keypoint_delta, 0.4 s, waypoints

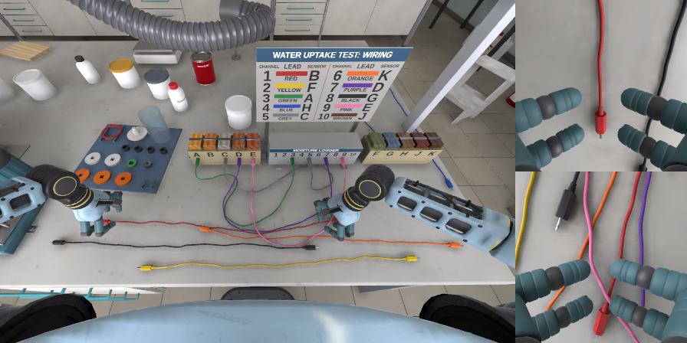R 208 611 212, -27 96 -12, -41 0 91, 14, tips 19 -16 109, 19 15 109, -19 15 109, -19 -15 109. L -448 607 230, 0 100 0, -3 0 -100, 29, tips 19 22 109, 19 -23 109, -19 -22 109, -19 22 109. Base. Head 0 56. Camera 644, 0 83 56, 100 0 0

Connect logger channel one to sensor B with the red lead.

R482513489520500485499500483t500500500i500501501m500501501r500500500 L500500500500500504500500495t500500500i500500500m500500500r500500500 E501499
